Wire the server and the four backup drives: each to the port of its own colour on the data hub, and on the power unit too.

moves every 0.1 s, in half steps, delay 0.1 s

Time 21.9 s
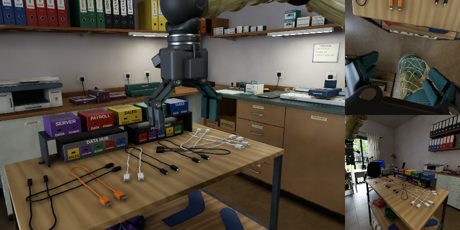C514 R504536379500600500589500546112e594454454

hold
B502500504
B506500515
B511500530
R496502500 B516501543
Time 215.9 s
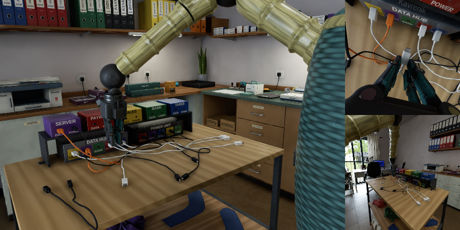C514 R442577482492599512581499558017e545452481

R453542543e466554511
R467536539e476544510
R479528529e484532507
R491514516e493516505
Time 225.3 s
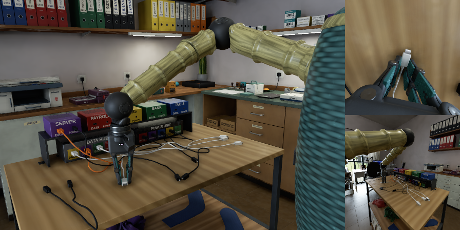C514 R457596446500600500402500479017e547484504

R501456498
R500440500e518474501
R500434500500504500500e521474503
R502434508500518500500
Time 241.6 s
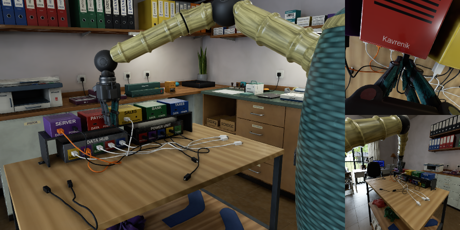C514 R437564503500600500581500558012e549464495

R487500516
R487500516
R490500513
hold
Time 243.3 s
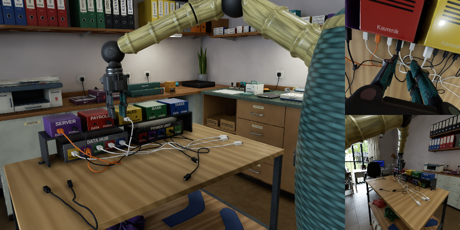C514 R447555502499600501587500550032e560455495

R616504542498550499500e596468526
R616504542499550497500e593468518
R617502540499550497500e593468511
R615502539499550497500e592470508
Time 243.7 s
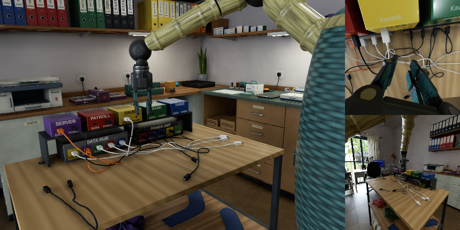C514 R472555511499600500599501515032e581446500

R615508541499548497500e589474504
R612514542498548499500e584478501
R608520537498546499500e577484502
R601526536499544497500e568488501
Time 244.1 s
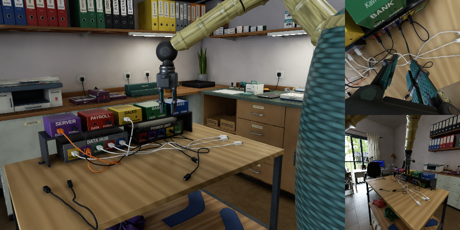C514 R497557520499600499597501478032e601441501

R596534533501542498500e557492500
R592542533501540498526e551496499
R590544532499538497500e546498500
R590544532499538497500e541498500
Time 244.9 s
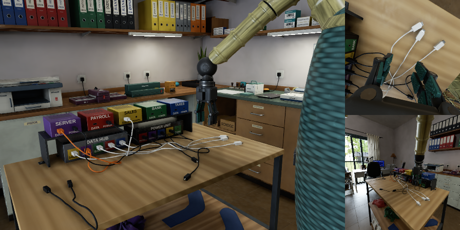C514 R539574534499600499566500425058e625439502

R565534523501528498500e519502499
R544522515501520498500e510500499
R524510506501510498500e503498499
R506502501
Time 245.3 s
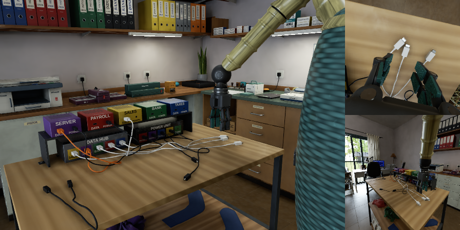C514 R553582540498600499548500412058e630440502

hold
hold
hold
hold
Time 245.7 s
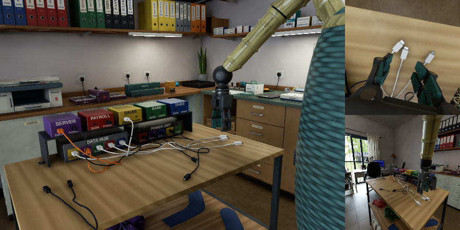C514 R554583540499600499547500412058e630440502

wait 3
R496518495500500500472
R491536492501500498500
R490542494e463514513
R491540495e472518514
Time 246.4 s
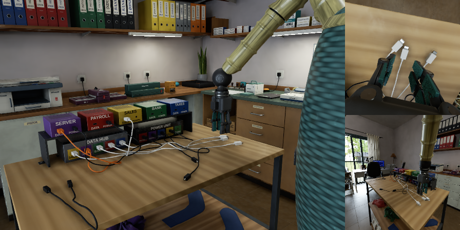C514 R553587539499600500547500412035e626440503

R497534496e479516513
R501528498e485514510
R508520502e498510508
R515512506e508508507
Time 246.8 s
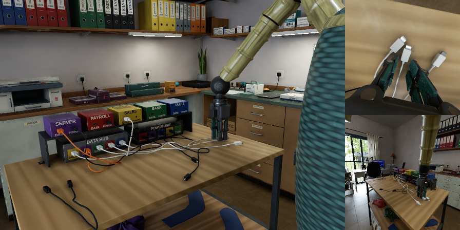C514 R552595539500600500547500412030e621444506

R510504506e507504504
Re502502501
R501500498501500498470
hold
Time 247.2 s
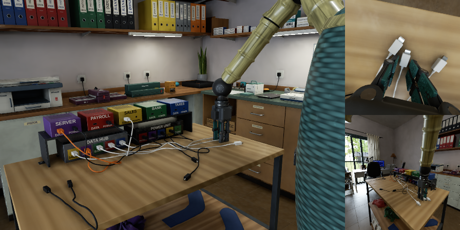C514 R554596540499600500547500412030e622445506

hold
hold
hold
hold
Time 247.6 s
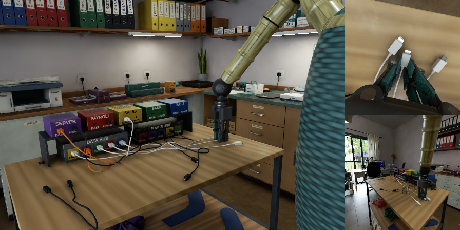C514 R554596540500600500547500412017e621445506

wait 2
R500478500
R499454497e527482485
R497432485500504500500e532468472
R493424467500512500500e522452457
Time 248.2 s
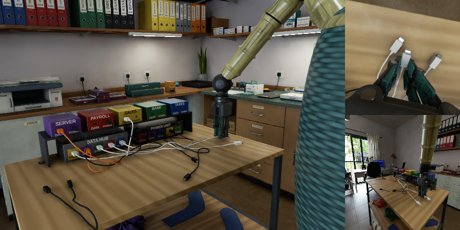C514 R554590540500600500547500412017e624442504

R489430437500522500500e500440443
R487442413501526498500e482434435
R491462397499520497500e475442438
R498484393498506499500e476454448
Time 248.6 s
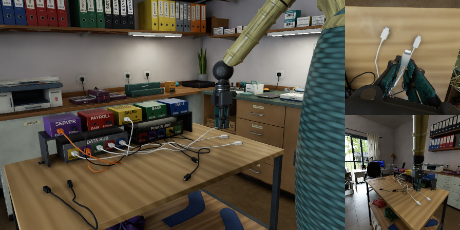C514 R552576525500600501532501405017e625429492

R506512398497486501500e479474468
R513534404497468501500e479490488
R517548409498456499500e470500500
R520556415500450500500e459506504
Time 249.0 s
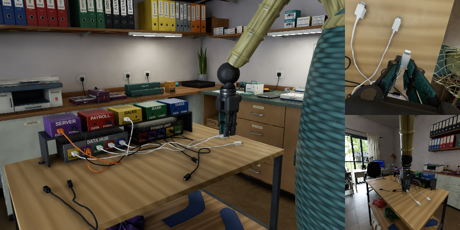C514 R554580502500600501546500411017e619422483

R518556427499456502500
R514552442497466501500
R510548466498480499500
R503540486500490500500
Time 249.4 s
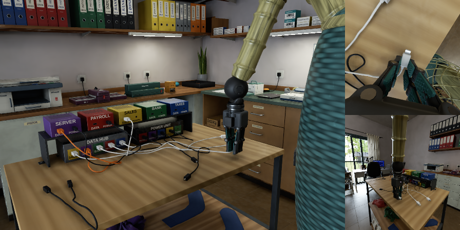C514 R557592488500600500570500429017e606423484

R500522496
R501506498
Re508502507
hold
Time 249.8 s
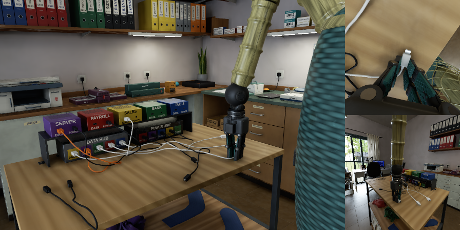C514 R558596487500600500572500430017e596425483

hold
hold
hold
R501498498500500500510
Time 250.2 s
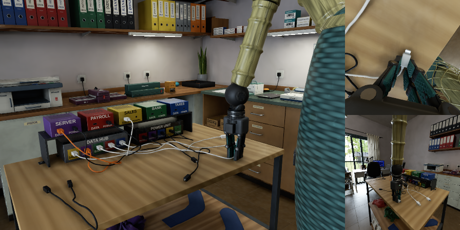C514 R557596487500600500572500430017e597425484

R500500500
R500500500
hold
R500486500
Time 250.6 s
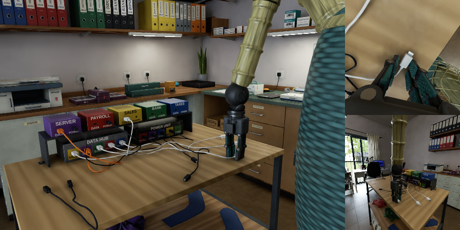C514 R558596487500600500572500430027e597425484

R500462500
R503444515501506498500
R509438542502518497500e595486494
R514452574502530497531e580496501
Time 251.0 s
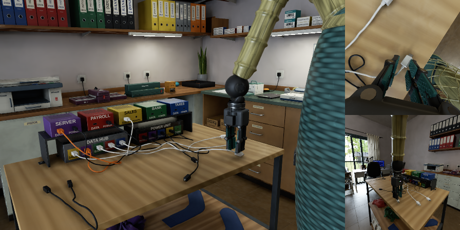C514 R558587490501600501569500428027e608422483

R519478602503540495500e540506511
R520494612505546491500e511514518
R521500610505546491500e498516520
R519500593504538493500e493512517
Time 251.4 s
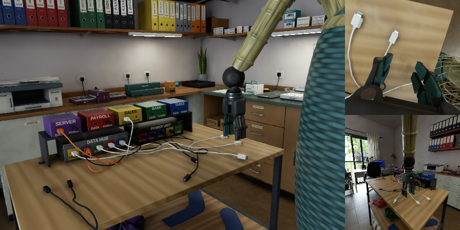C514 R562582512505600502544499410058e620423485

R513498567505526496500e490510513
R507500541504516497500
R503500515
R501500503501502498500
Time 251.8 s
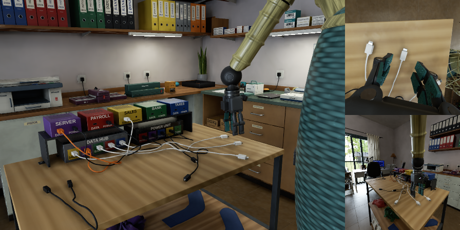C514 R565582525508600502527499404058e620426489

hold
hold
hold
hold
hold
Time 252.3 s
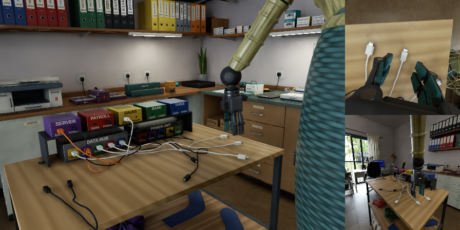C514 R565582525509600502527500404058e619426489

hold
R499514497500500504474
R499530497499498511500
R500540500498498512500
R500538500497500510500e519530531
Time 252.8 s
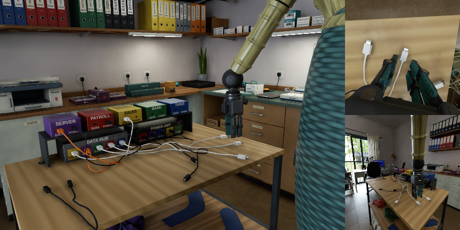C514 R565587524504600501528500404032e620428491

R499532497499500506500e509526525
R499526497e493516517
R501524498e484512512
R500522500e483512509
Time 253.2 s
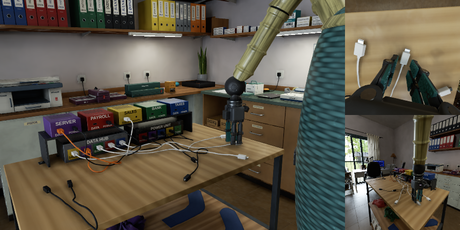C514 R565594524500600500528500404032e621433496

R500514500e490506506
R500504500499500502500e496502503
R498500499499500502490e497500501
R499500497500500500468e498500499
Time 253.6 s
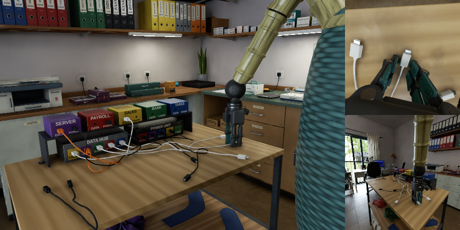C514 R565596525499600500528500404032e619435497

hold
hold
R500500500
hold
hold
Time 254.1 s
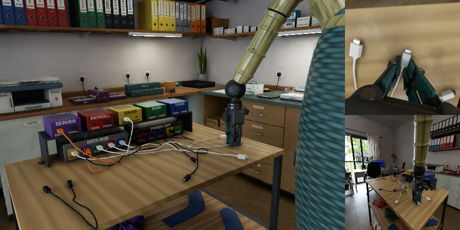C514 R565596524499600500528500404017e619435497

hold
R498478499
R497452498500496500500
R488426489500488500500e551472471
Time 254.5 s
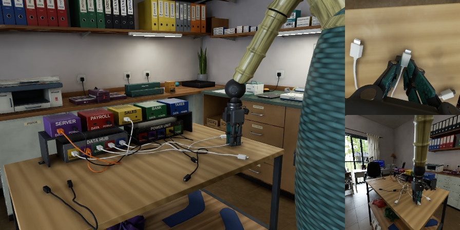C514 R565595525499600500528500404017e620434496

R477410480500476500500e558472466
R461406471501462498500e554476468
R448406462499450497500e550486475
R441404458498444499500e545492481
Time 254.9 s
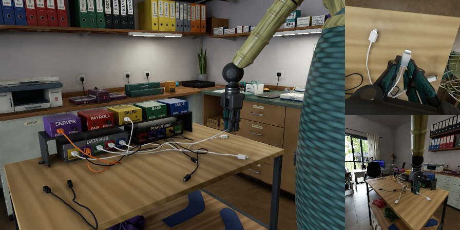C514 R560576521499600501545501411017e632427489

R441404458497442501500e541498488
R439406457499442502500e532500495
R437412453500442500500e518504501
R430424445498444499500e497504505
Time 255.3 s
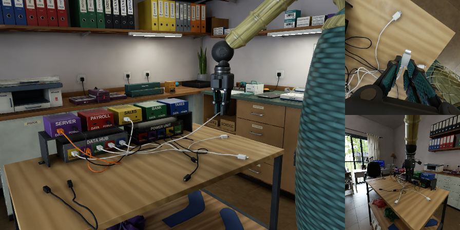C514 R547555511500600501578501438017e640426485

R422438435498446499500e476502507
R415454430497450501500e454498509
R412468423499452502500e441496508
R411476421499454502500e430498507
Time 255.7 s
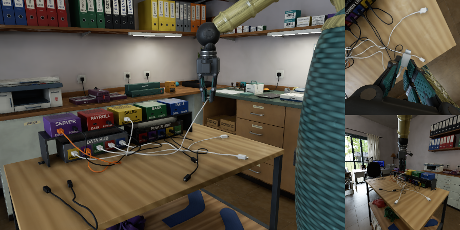C514 R531541498500600500596500474017e635425486

R411480421497456501500e425500504
R411480421497456501500e421500502
R411480421499454502500e419500498
R410480420499454502500e418502495
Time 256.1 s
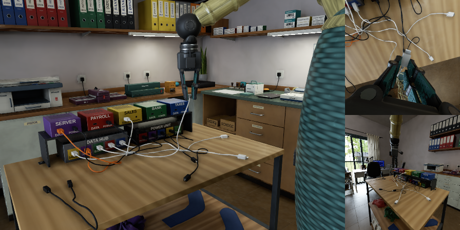C514 R512536481501600501600499508017e618424486

R409480421497456501500e414506493
R403488432497458501500e405510493
R396500444499464502500e398518494
R388518467499472502500e392528497
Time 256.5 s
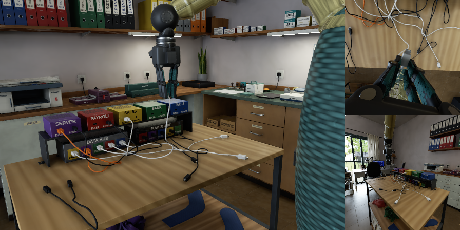C514 R492531465501600501591499541017e599424484

R385534488499480502500e391536499
R386544507499488502500e394544500
R391550519499492502500e399550501
R395552528499494502500e407556503
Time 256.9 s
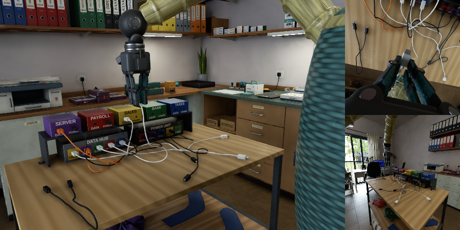C514 R467537461501600500584499555017e575432483

R401554538501494503500e415560505
R411556556501496503500e426562509
R423558567e437564515
R434558573e446566518
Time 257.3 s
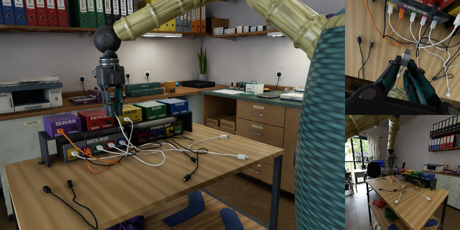C514 R446548470501600500581499558017e556444484

R442554575
R451548567
R460542555
R468534544
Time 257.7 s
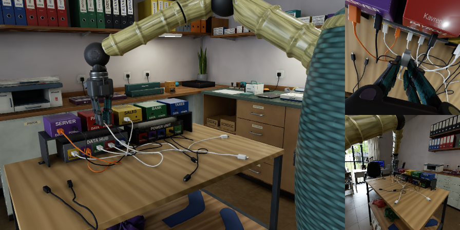C514 R433559485501600500581500558017e545458487

R474526534
R486516517e491524509
R497506505e501510507
hold
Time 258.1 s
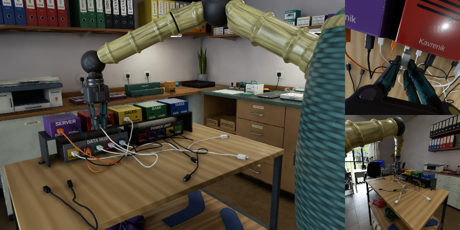C514 R428565493500600500581500558017e540465488

hold
hold
R498502499
R498502499
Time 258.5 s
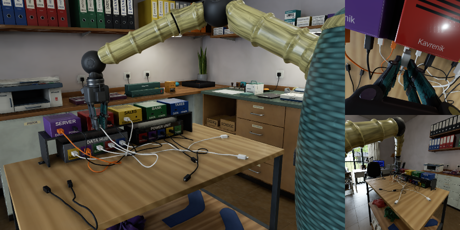C514 R428565493500600500581500558017e541465488

R498502499
hold
hold
hold
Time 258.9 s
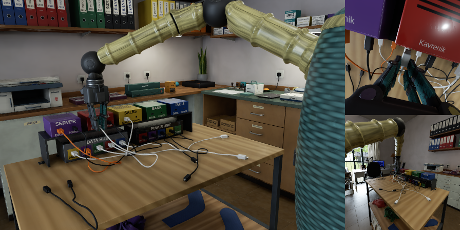C514 R428565493500600500581500558017e540465488

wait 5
R501498498
hold
hold
R500498500
hold
R500498500
R498496503
R496494507
